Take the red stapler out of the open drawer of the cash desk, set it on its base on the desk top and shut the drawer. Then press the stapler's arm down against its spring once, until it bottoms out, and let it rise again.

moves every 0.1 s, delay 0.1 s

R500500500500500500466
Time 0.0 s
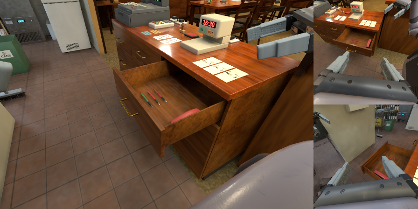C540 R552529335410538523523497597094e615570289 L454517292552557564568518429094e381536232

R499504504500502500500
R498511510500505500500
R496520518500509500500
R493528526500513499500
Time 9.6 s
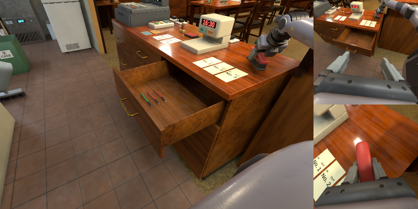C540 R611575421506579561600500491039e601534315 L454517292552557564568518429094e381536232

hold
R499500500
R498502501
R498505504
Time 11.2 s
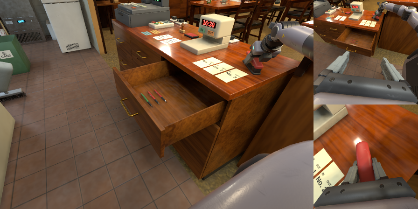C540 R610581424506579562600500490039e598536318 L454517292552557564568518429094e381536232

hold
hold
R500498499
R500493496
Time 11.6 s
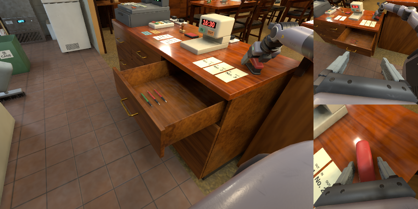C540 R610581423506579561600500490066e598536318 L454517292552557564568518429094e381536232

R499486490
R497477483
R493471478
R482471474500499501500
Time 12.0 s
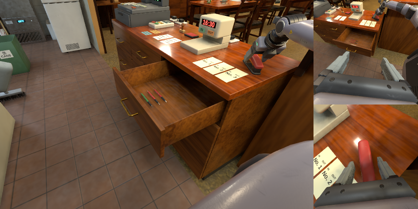C540 R608571416506578562600500490066e607533310 L454517292552557564568518429094e381536232

R470476473
R460487475
R453497479500499500500
R451503482501499500500
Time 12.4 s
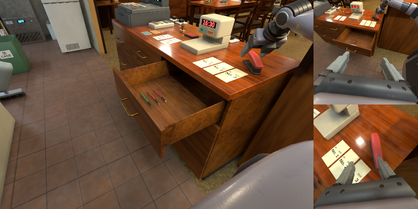C540 R592564405505578562600500492066e613535304 L454517292552557564567518428094e381536232

R450505482
R449506482500499501500e496495504
R449506483500498501500e493492506
R450505483
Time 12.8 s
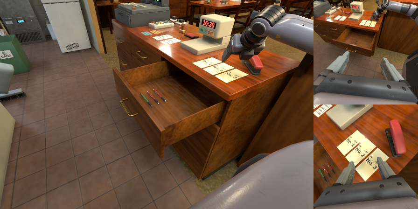C540 R570567397504577563600500493066e612533305 L454517292552557564568518429094e381536232

R451505483501499500500
R451505483
R450505483501499500500
R450505483
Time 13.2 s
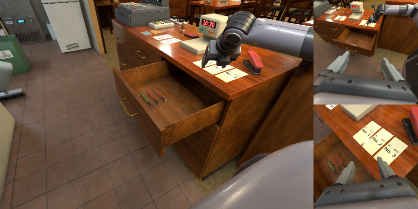C540 R548569389504576565600500494066e605530312 L454517292552557564568518429094e381536232

R451505482501499500500
R450505482e471489519
R450505483501499500500e467487519
R451505483
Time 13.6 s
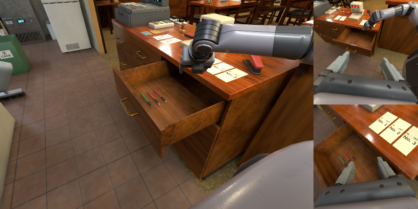C540 R526571381503575566600500495066e592526320 L454516292552557564568518429094e381536232

R451505483500499500500
R450505483501498500500
R450505482
R451505482501499500500e456494510
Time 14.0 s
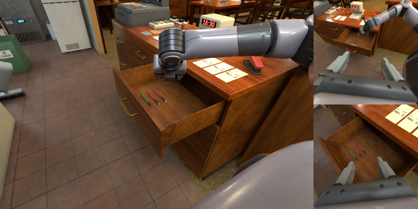C540 R504574373503575566600500497066e574524327 L454517292552557564568518429094e381536232

R451505483501499501500
R451505483501499500500
R451506483501499500500
R452511483
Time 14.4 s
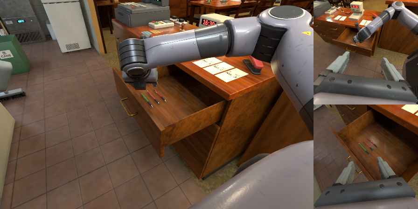C540 R482577365502574567600500498066e553523330 L454516292552557564568518429094e381535232

R455519484501499500500
R462530487501498500500e459512495
R472539491e467518495
R483543495501499501500
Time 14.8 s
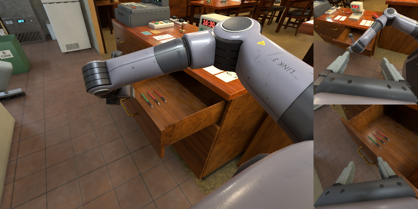C540 R466589359501573568600499499066e535530328 L454516292552557564568518429094e381536232

R492542497
R498534499
R500524501
R500512500
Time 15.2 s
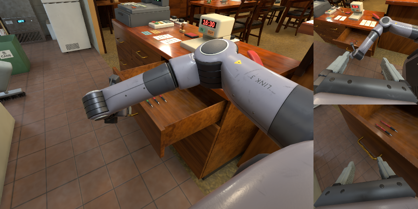C540 R464605358500573568600500499066e531538327 L454516292552557564568518429094e381536232

R500504500
hold
hold
R508500504
R515500508
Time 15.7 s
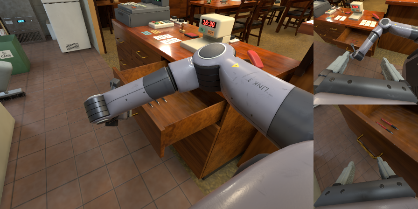C540 R464606358500573568600500499066e532539328 L454516292552557564568518429094e381536232

R520500512
R524500514
R532500517501500499500
R541500523502501499500e536494506
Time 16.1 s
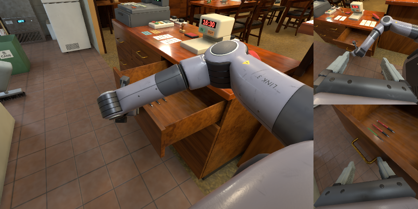C540 R473606364499573568600501500066e543538330 L454516292552557564568518429094e381536232

R544500525e537494504
R545500525502501499500e537496502
R545501524e537498500
R545500524502501499500e537498498
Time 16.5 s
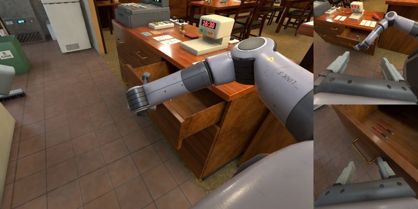C540 R491606374500571570600501500066e559537331 L454517292552557564568518429094e381536232

R545501524e535499496
R546501524502501499500e535499494
R546501524502501499500e535498492
R546501524
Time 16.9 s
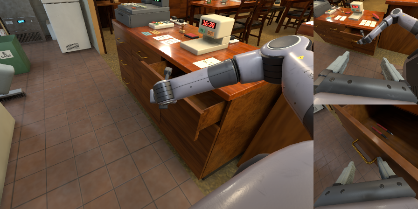C540 R507606384499569572600501500066e571536330 L454517292552557564568518429094e381536232

R544501524501501499500
R543501523502501499500
R537501519
R530501515e513498494
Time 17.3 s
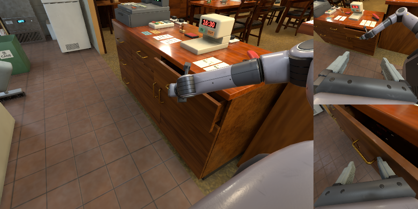C540 R527606395499567574600500501066e586536324 L454516292552557564568518429094e381536232

R523501511
R517501508
R511501505
hold
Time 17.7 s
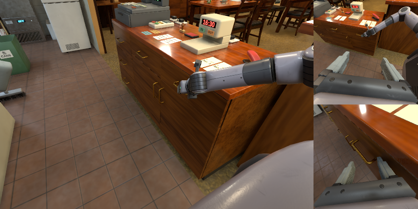C540 R535605399499567574600500501066e589536323 L454516292552557564568518429094e381536232

hold
hold
R499495498500502500460
R493488495500502500460
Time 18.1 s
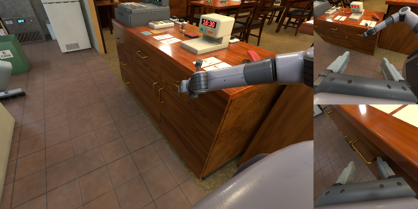C540 R535605399499567574600500500066e589535323 L454516292552557564568518429094e381536232

R485476492500501500460
R483468491
R488459494
R496453498501501500464e504483496
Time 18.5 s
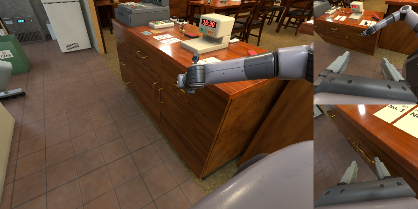C540 R529594396501567574600500499026e589531323 L454516292552557564568518429094e381536232

R504451501e508482493
R511452504501501500500e510486492
R522459509
R533467514501502500500
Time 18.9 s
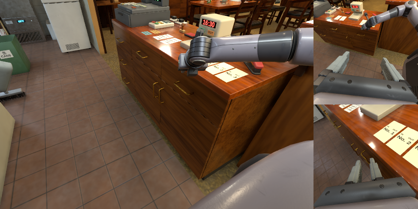C540 R532572397501566575600500498005e594525319 L454516292552557564568518429094e381536232

R541478517
R545486518
R547491519501501500500
R547494519501502500500
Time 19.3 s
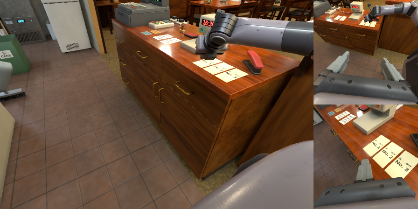C540 R550563405503565576600500496000e603528313 L454516292552557564568518429094e381536232

R548496519501502500500e512504490
R548497518e511503490
R548495518501501500500e508504493
R548495518501502499500e505503495
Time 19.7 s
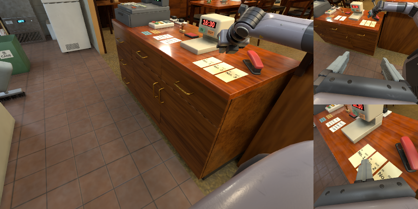C540 R572561413504564577600500494000e607530309 L454516292552557564568518429094e381536232

R547495519
R547495519502501500500
R548495518502501500500
R547495518501502500500
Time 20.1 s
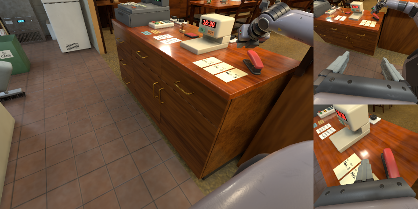C540 R593559422506563578600500492000e607530309 L454516292552557564568518429094e381536232

R541498519
R533503519501501499500
R521508516
R509510513
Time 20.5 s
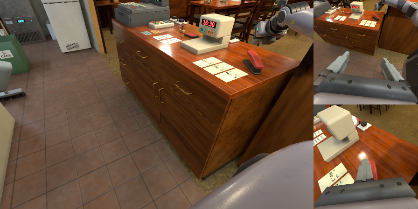C540 R609559430507562578600501491000e600530316 L454516292552557564568518429094e381536232

R502507508
hold
hold
R500500500
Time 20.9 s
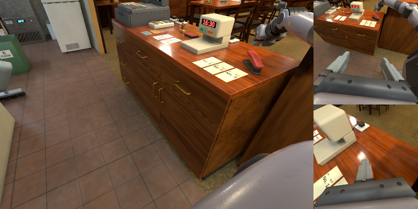C540 R611562433507562578600500491000e597531318 L454516292552557564568518429094e381536232

hold
R500501500
R500507500
R500513500
R500517500
R499516501
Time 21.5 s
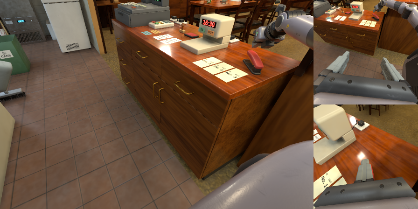C540 R611566433507562578600500490000e597533318 L454516292552557564568518429094e381536232

R500515501
R500514501
R500514501500500499500
R500512501
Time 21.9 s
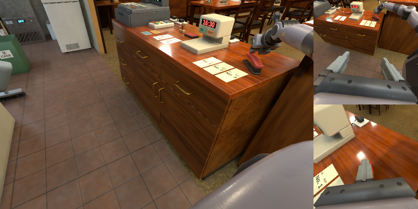C540 R611572434507561579600500490000e596535319 L454516292552557564568518429094e381536232

R500509500
hold
hold
hold
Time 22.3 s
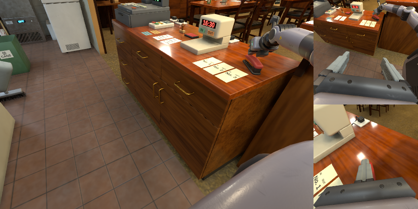C540 R610573434507560580600500490000e597536319 L454516292552557564568518429094e381536232

R502500498
R502491497
R501482498
R500479498
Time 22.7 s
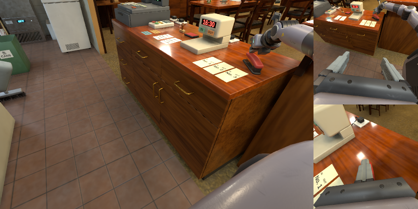C540 R611570433508561579600500491000e597534318 L454516292552557564568518429094e381536232

R500487499
R500495499
hold
hold
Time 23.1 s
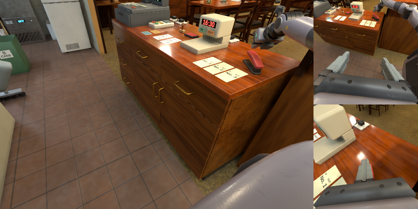C540 R611565433508561579600500490000e597532318 L454516292552557564568518429094e381536232

R496494497500500501540
R491487493500500501540
R484480487500500500540e517488485
R477477482500500500540
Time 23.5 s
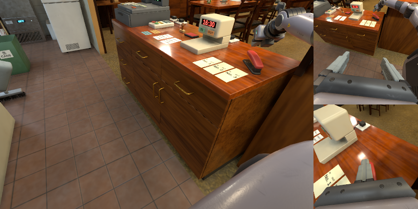C540 R607559430508561579600500491019e602529314 L454516292552557564568518429094e381536232

R470479477500500501540
R465483473499500501540
R464485472499500500535
R466488473
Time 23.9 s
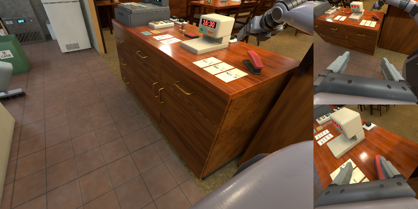C540 R592550418508561579600500490094e610529307 L454517292552557564568518429094e381536232

R473491478
R480494485
R490497492
hold
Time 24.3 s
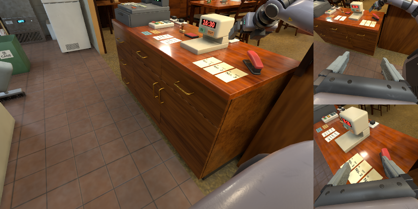C540 R584547411508561578600500490094e612530305 L454517292552557564568518429094e381536232

hold
hold
R499500500
hold
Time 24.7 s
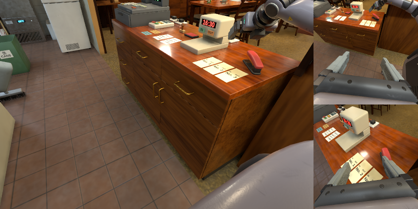C540 R584547411508562578600500490094e612530305 L454517292552557564568518429094e381536232

hold
hold
hold
hold
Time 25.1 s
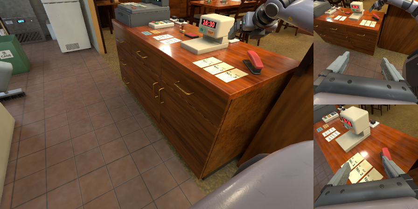C540 R584547411508562578600500490094e612530305 L454517292552557564568518429094e381536232

done
